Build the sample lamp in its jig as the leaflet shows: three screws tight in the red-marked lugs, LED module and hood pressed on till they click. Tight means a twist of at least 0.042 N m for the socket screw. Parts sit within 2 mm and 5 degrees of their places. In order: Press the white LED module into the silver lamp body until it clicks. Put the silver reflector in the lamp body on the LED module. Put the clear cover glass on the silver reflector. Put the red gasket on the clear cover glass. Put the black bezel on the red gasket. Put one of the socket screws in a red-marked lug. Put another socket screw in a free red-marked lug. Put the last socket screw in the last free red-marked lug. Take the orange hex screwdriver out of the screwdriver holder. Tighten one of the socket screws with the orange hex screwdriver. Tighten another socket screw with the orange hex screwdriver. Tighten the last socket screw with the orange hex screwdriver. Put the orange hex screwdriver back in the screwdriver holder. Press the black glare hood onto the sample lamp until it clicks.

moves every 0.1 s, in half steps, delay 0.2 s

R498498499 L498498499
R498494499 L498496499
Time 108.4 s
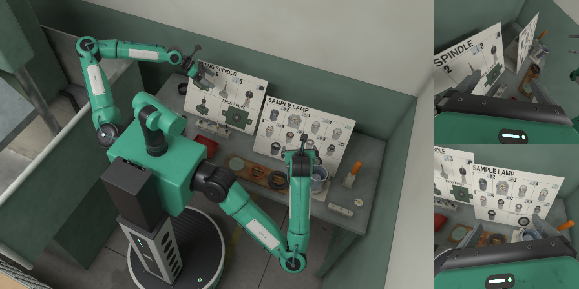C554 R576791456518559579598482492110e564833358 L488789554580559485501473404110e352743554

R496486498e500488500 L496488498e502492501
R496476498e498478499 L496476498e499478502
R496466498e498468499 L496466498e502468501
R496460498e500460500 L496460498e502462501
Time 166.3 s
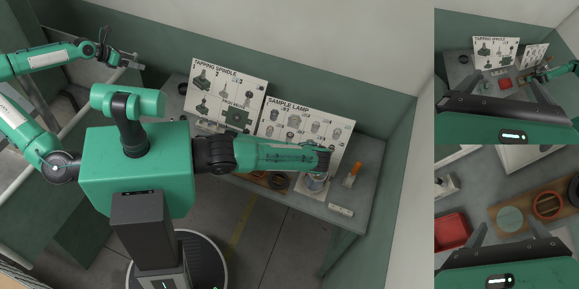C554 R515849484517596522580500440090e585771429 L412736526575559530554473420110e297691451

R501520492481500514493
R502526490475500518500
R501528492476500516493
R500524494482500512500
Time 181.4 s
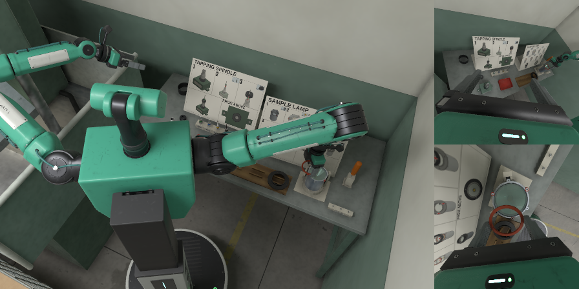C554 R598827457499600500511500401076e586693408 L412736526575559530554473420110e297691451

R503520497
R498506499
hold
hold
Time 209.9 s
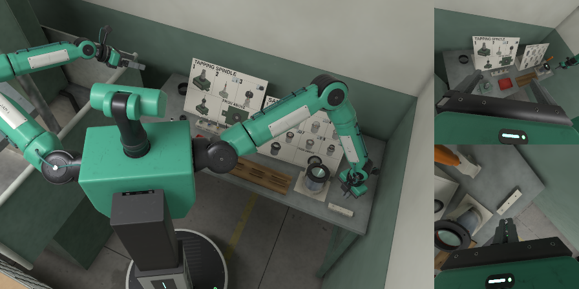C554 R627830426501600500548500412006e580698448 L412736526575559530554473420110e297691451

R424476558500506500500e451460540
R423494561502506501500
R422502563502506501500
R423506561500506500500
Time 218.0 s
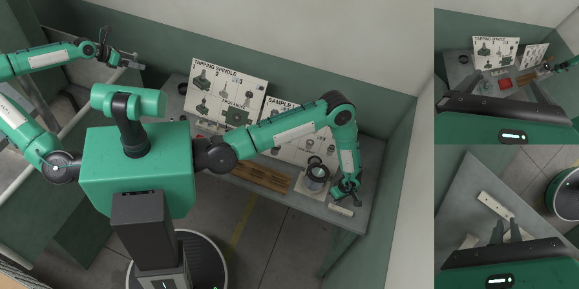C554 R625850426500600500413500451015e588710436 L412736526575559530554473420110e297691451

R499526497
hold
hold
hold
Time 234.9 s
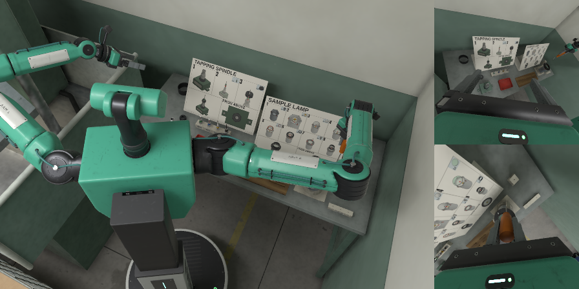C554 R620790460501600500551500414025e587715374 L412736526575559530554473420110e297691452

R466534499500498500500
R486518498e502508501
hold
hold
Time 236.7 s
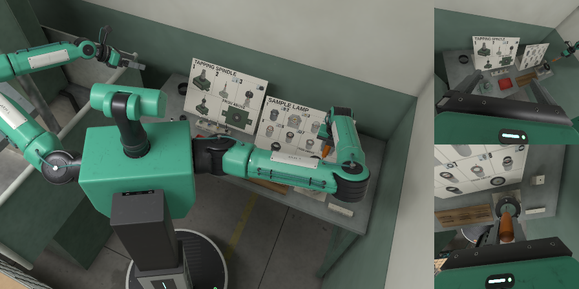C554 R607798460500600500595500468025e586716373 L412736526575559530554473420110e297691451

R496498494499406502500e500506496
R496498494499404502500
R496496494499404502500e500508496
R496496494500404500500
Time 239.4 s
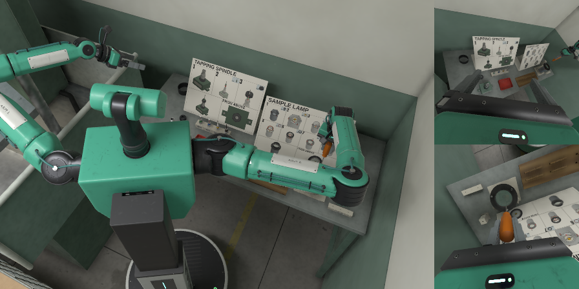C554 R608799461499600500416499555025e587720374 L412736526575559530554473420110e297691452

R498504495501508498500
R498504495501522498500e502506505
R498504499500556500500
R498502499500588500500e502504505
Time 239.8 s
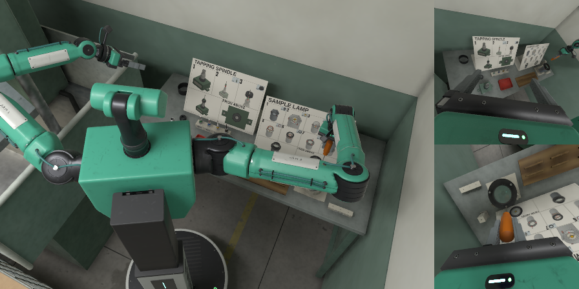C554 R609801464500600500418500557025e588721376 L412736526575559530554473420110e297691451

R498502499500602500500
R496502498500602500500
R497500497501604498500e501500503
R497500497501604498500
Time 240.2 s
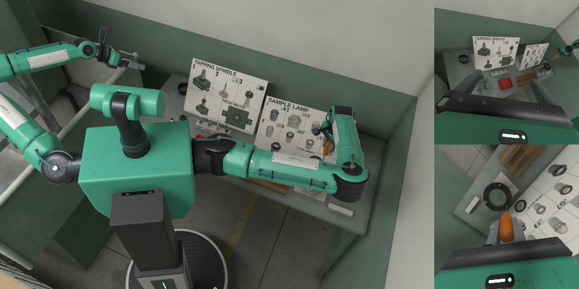C554 R609801464500600500461500592025e588721377 L412736526575559530554473420110e297691452

R500500496502604501500
R500500496502604501500
R500500496500604500500e501500503
R501500498500602500500
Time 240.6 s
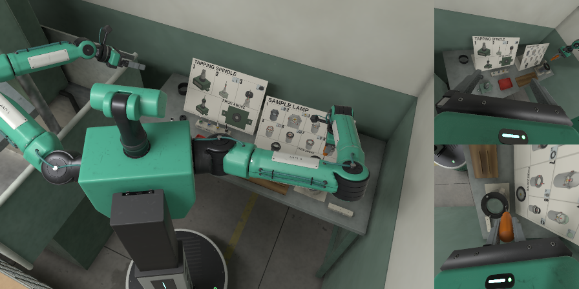C554 R610801464500600500538499592025e588720377 L412736526575559530554473420110e297691452

R501500498500604500500
R500500500501604498500e503498510
R498500499501604498500
R498500499501604498500
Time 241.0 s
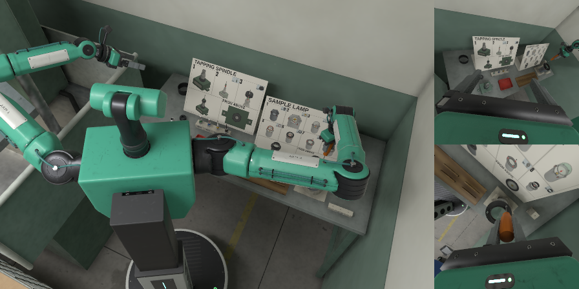C554 R610801464500600500592500538025e588719377 L412736526575559530554473420110e297691452

R498500499501602498500e501500503
R496500498501602498500
R496500498503604499500
R495500496503604499500e499494502
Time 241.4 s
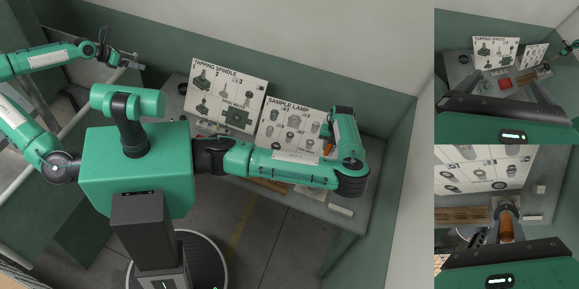C554 R610801464500600499592500462025e589718378 L412736526575559530554473420110e297691452

R496500494503604499500
R498500495501604498500e499496497
R498500495500604500500
R499500497500604500500
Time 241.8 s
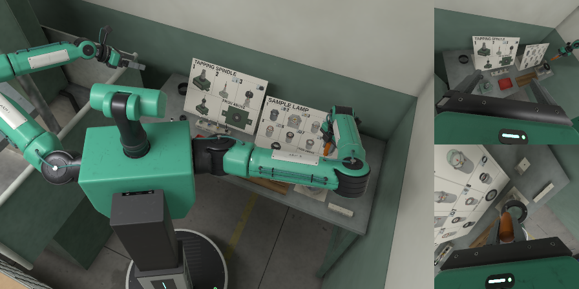C554 R610801464500600500538500408025e588717378 L412736526575559530554473420110e297691452

R499500497501604498500e501496507
R499500497501604498500
R499500497501604498500
R499500497501604498500e501496507
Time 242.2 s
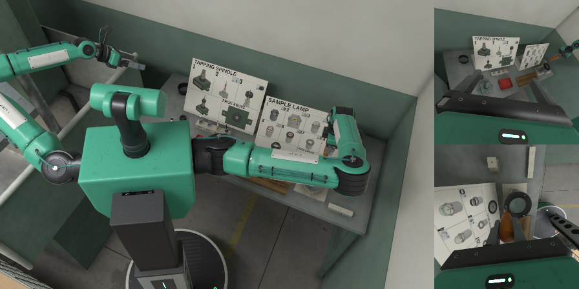C554 R610801463500600500461500408025e588716378 L412736526575559530554473420110e297691452

R498500499499602497500
R496500498499594497500
R497500497500560500500e501500507
R499500497500522500500
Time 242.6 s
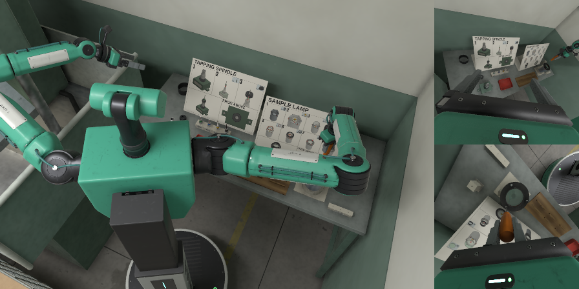C554 R609801464500600501407500463025e588714379 L412736526575559530554473420110e297690452

hold
hold
R497494497500490500500
R496490498500476500500
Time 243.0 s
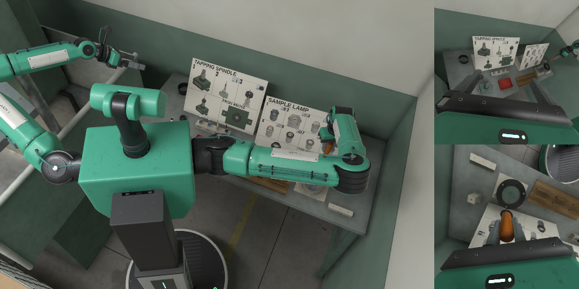C554 R609801464500600500401500489025e588714379 L412736526575559530554473420110e297691452

R498490499498442499500
R498494499500408500500e502508501
R499496497500394500500
R499496497500392500500e502510501
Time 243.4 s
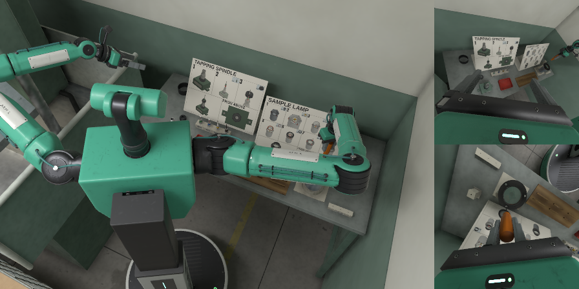C554 R609800464500600500406500467025e588714379 L412736526575559530554473420110e297691451

R499496497499392502500
R501498498499392502500e503514499
R500498500500392500500
R498498499500392500500
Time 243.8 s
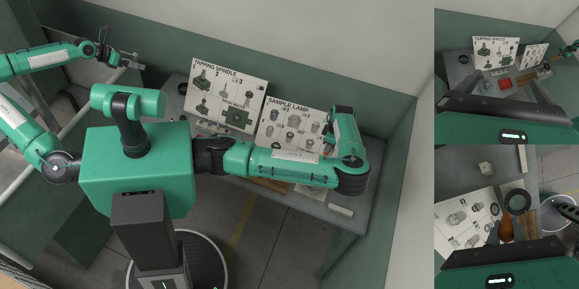C554 R609800464500600500459500409025e588715378 L412736526575559530554473420110e297691451

R496496498500392500500e501508498
R498496499500390500500
R499496497499392502500e502510501
R498498499499392502500
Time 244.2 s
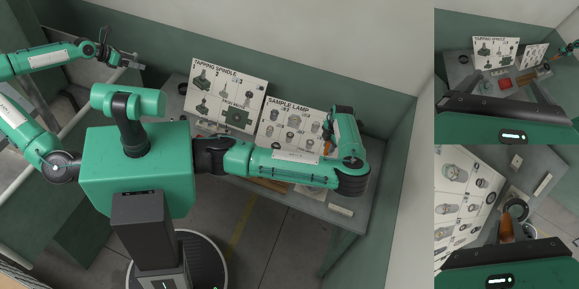C554 R610800464500600500539500408025e588717378 L412736526575559530554473420110e297691451

R498498499500392500500
R498498499500392500500e501508498
R496496498499392502500
R496496498499390502500e502510501
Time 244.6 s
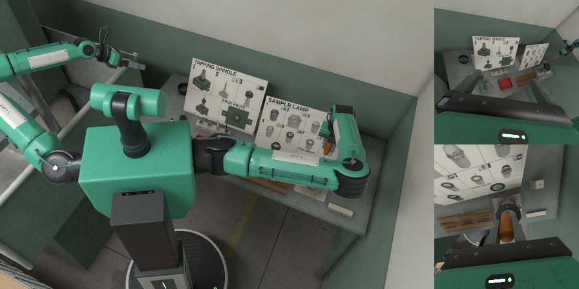C554 R610800464500600500594500466025e588718378 L412736526575559530554473420110e297691451

R496498498499390502500
R496498498499392502500
R499496497500392500500e501506503
R497496497500392500500
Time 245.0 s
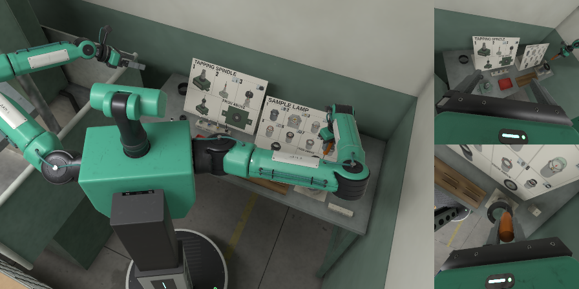C554 R609800464500600500589500546025e589720377 L412736526575559530554473420110e297691451

R497498497499392502500e501508498
R497498497499392502500
R497496497499392502500e501504503
R497496497499390502500
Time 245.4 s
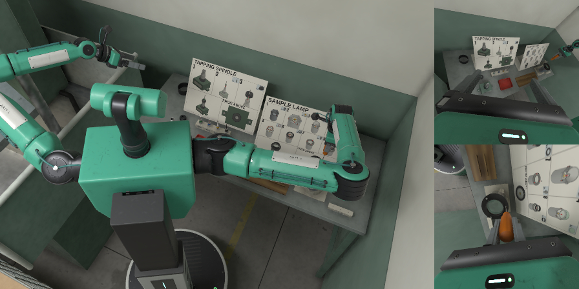C554 R609800464500600500526500596025e588720377 L412736526575559530554473420110e297691451

R497498497500392500500e501508498
R497498497500400500500
R497498497500436500500
R499496497500478500500
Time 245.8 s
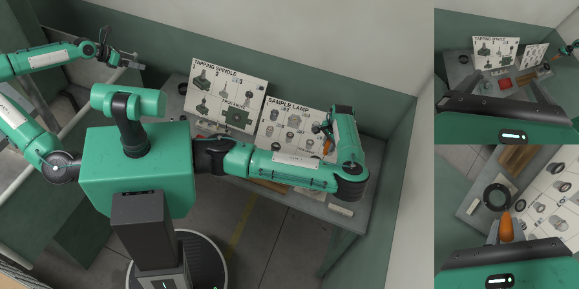C554 R609800464500600500448500585025e588721376 L412736526575559530554473420110e297691451

hold
hold
R499504497500510500500
R499508497500524500500
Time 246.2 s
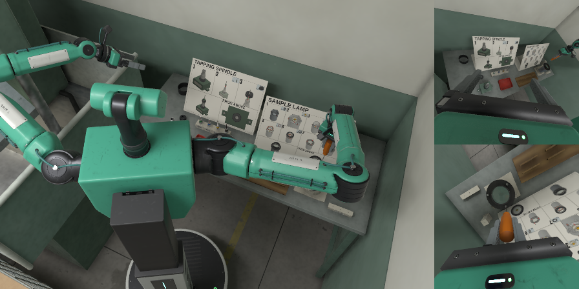C554 R609800464500600500426500567025e588721376 L412736526575559530554473420110e297691452

R498504499501556498500e502506505
R498500499501590498500
R498500499503606499500
R498500499503610499500e500498500
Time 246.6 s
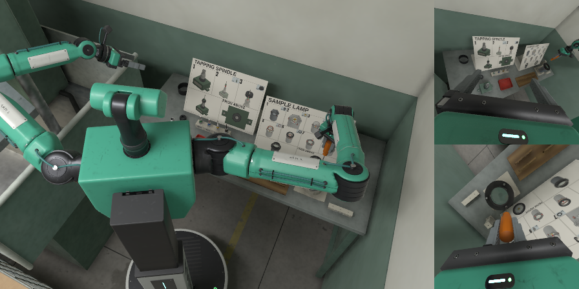C554 R609801464500600500442500582025e589721377 L412736526575559530554473420110e297691452

R498500499502608501500
R498500499502608501500
R498500499503608499500e500498500
R498500499503608499500
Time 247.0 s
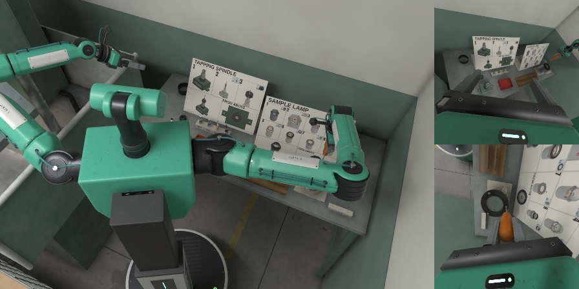C554 R609801464500600500520500598025e589721377 L412736526575559530554473420110e297691452

R499500497503608499500e500500500
R499500497503608499500
R499500497503608499500
R498500499503608499500e500498500
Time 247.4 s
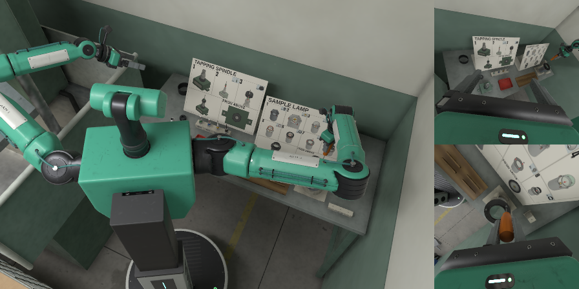C554 R610801464500600500585500552025e589720378 L412736526575559530554473420110e297691452

R498500499503608499500
R497500497503608499500
R497500497503610499500e500500500
R497500497500608500500
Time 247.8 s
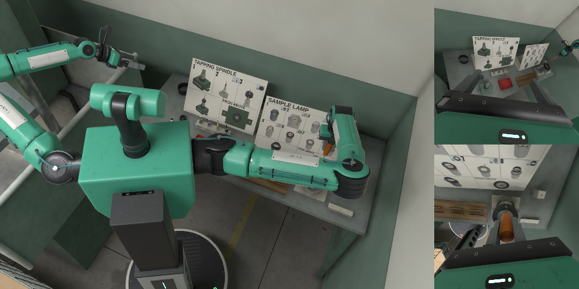C554 R610801464500600500596500474025e589719378 L412736526575559530554473420110e297691452

R499500497500608500500
R497500497503608499500e500496504
R497500497503610499500
R497500497501610498500e500498500
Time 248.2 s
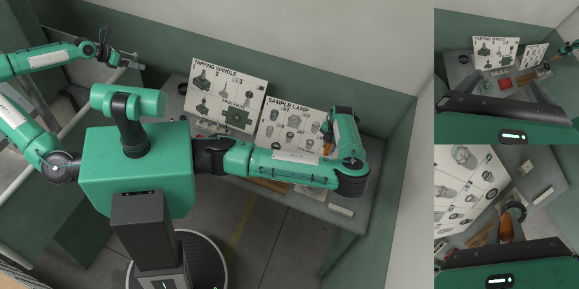C554 R610801464500600500546500411025e588717378 L412736526575559530554473420110e297691452

R496500498501608498500
R496500498501608498500
R496500498503608499500e499492502
R497500497503608499500
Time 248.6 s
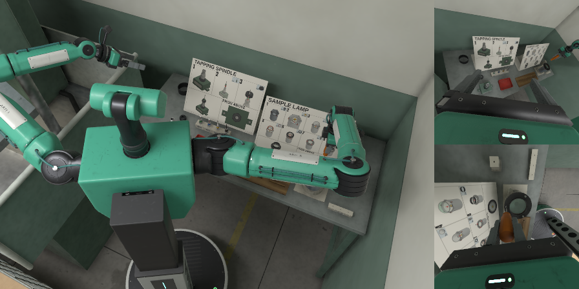C554 R610801464500600500466500406025e588716378 L412736526575559530554473420110e297691452

R497500497502610501500e500496504
R496500498500602500500
R496500498500562500500
R496500498500522500500
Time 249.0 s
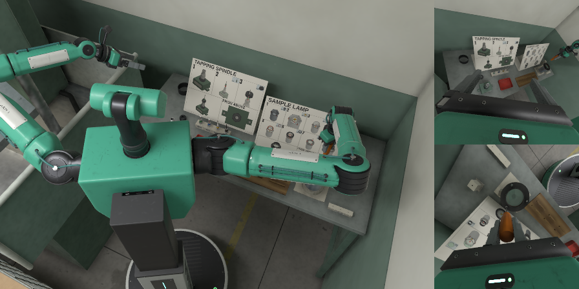C554 R609801464500600500408500462025e588714379 L412736526575559530554473420110e297691452

hold
hold
R499494497502490501500e501508498
R499490497502474501500
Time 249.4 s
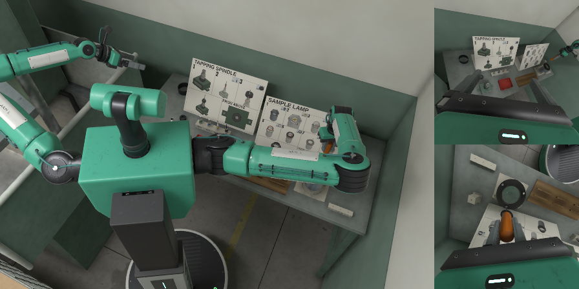C554 R609801464500600500401500489025e588714379 L412736526575559530554473420110e297691452

R499490497500440500500
R499494497500408500500e501508498
R499496497499394502500
R499496497499392502500e502508501
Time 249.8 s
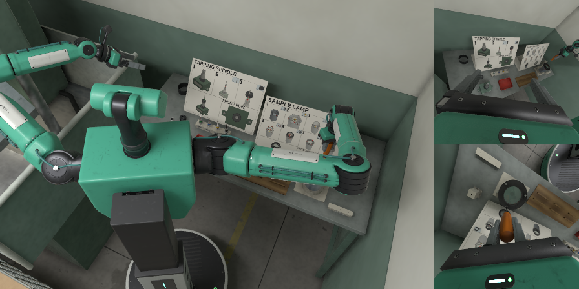C554 R609800464500600500406500467025e588714378 L412736526575559530554473420110e297691451

R499498497500392500500
R499498497500392500500e502510501
R499498497500390500500
R500496500500390500500e502510501
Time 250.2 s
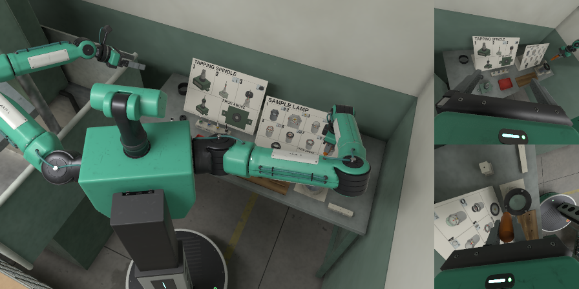C554 R610800464500600500459500409025e588716378 L412736526575559530554473420110e297691451

R498496499500392500500
R498498499499392502500e503510503
R498498499499392502500
R498498499499392502500e502508501
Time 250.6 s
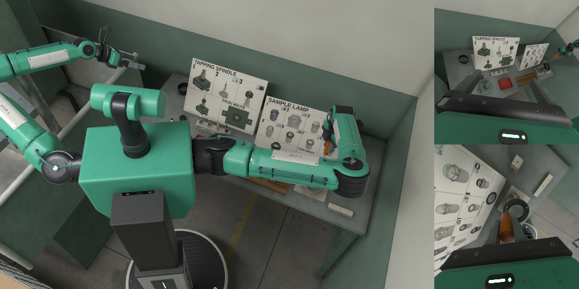C554 R610800464500600500539500408025e588717378 L412736526575559530554473420110e297691451

R496496498500392500500
R496496498500390500500e501508498
R498496499499392502500
R498498499499392502500e502510501
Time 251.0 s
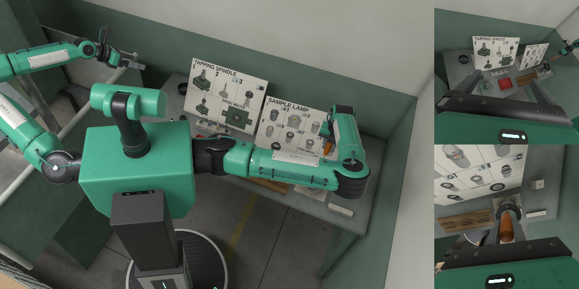C554 R610800464500600500594500466025e588719377 L412736526575559530554473420110e297691451

R497498497499392502500
R497498497500390500500
R496496498500390500500e501504503
R496496498499392502500
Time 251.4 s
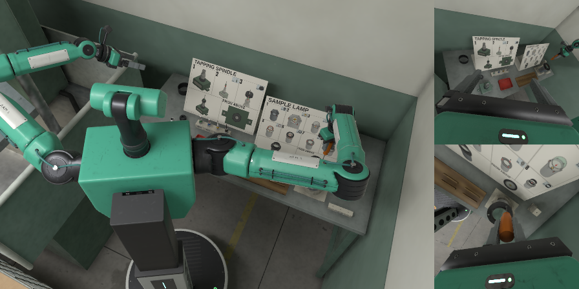C554 R610800464500600500589500546025e589720377 L412736526575559530554473420110e297691451

R497498497499392502500e501508498
R497498497499392502500
R497496497499392502500e501504503
R497496497499392502500
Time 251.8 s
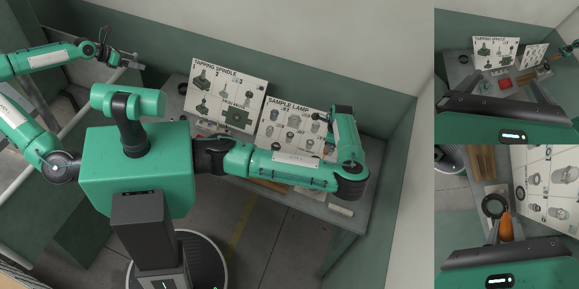C554 R609800464500600500526500596025e588721377 L412736526575559530554473420110e297691451

R497498497500392500500e501510498
R497498497500400500500
R499496497500436500500
R499496497500476500500
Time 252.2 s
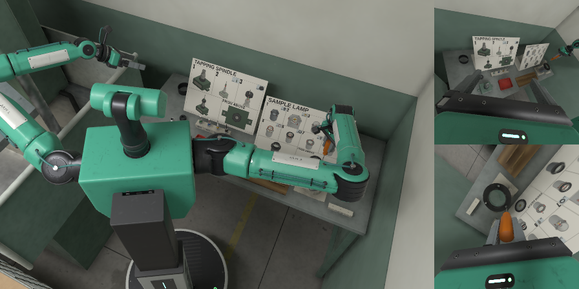C554 R609800464500600500448500585025e588722376 L412736526575559530554473420110e297691451

hold
hold
R499502497500510500500
R499508497500524500500
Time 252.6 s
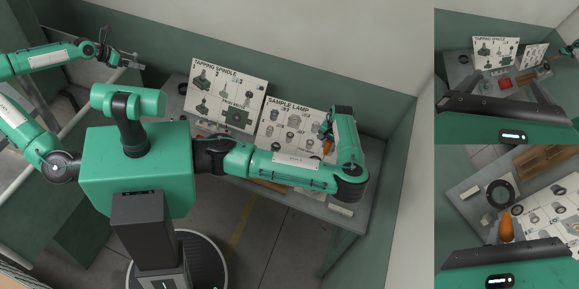C554 R609800464500600500425500567025e588722376 L412736526575559530554473420110e297691452

R499506497501558498500e501502503
R499504497501590498500
R499504497500606500500
R499504497500610500500e501500503
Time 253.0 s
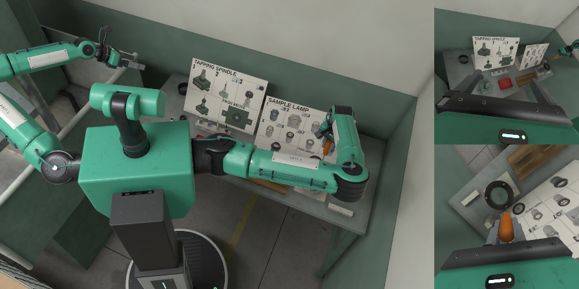C554 R609801464500600500442500582025e589722377 L412736526575559530554473420110e297691452

R499504497500610500500
R499504497500608500500
R499504497500608500500e502502505
R496504498501610498500
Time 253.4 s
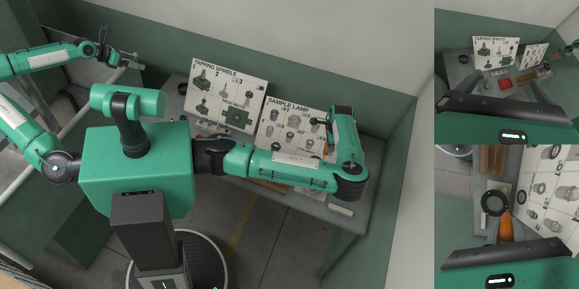C554 R610801464500600500520500598025e589721377 L412736526575559530554473420110e297691452

R497504497503610499500
R499504497502610501500e500498500
R499504497502610501500
R498504499500610500500
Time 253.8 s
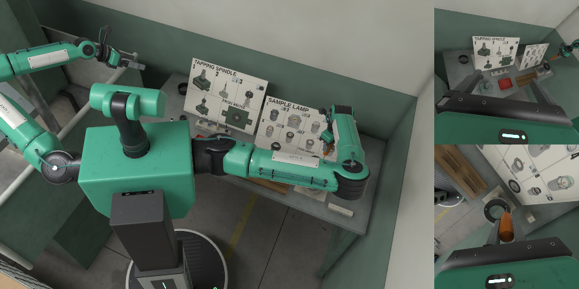C554 R610801464501600500585499553025e589720377 L412736526575559530554473420110e297691452

R497504497501610498500e500498500
R497504497503610499500
R497504497503610499500
R497504497503610499500e500496504
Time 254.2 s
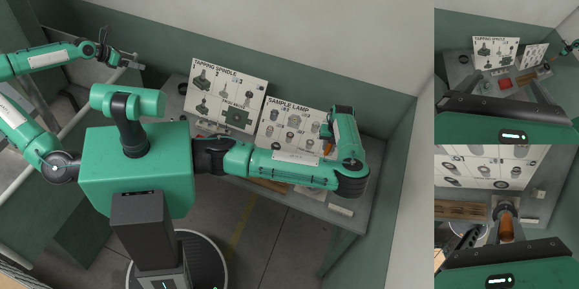C554 R610801464500600499596500474025e589719378 L412736526575559530554473420110e297691452

R496504498503610499500
R499504497502610501500e501498503
R499504497502610501500
R497502497501608498500e500494504
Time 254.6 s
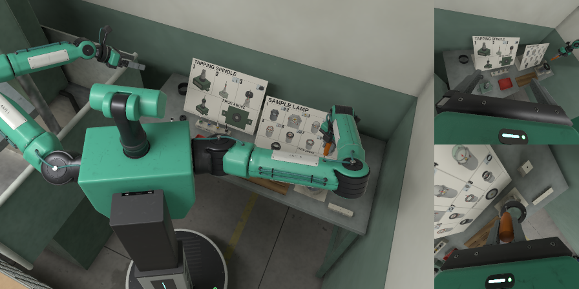C554 R610801464500600500546500411025e588718378 L412736526575559530554473420110e297691452

R495500496501608498500
R495500496501610498500e500496504
R496500498501610498500
R496500498500608500500e501498503
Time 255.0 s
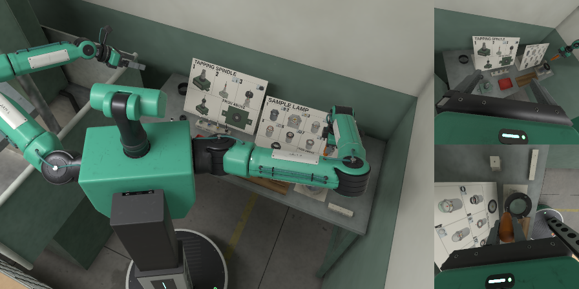C554 R610801464500600500466500406025e588716378 L412736526575559530554473420110e297691452

R496500498502608501500
R496500498502600501500
R496500498500564500500
R496500498500522500500e501506498
